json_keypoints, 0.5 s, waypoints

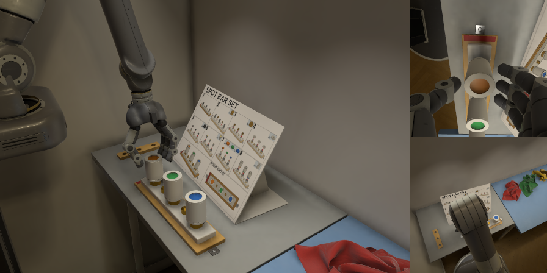R 393 -14 129, 2 -13 -99, 100 6 1, 61, tips 0 -43 176, 30 40 178, 0 41 178, -30 41 178. Camera 76 -922 664, 43 78 -45, 87 -49 -2
{"arm": {"points": [389.9, 1.3, 247.4, 352.0, -16.9, 127.9, 433.1, -12.0, 129.1], "thumb": [0.0, -43.3, 176.4], "index": [30.3, 40.3, 177.9], "middle": [0.0, 41.3, 177.9], "ring": [-30.3, 41.0, 177.6]}}

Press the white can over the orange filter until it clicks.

{"arm": {"points": [396.3, 1.8, 272.7, 369.0, -15.7, 153.8, 424.8, -12.4, 153.7], "thumb": [0.0, -30.3, 175.4], "index": [30.3, 28.3, 177.9], "middle": [0.0, 28.3, 177.9], "ring": [-30.3, 30.1, 177.6]}}
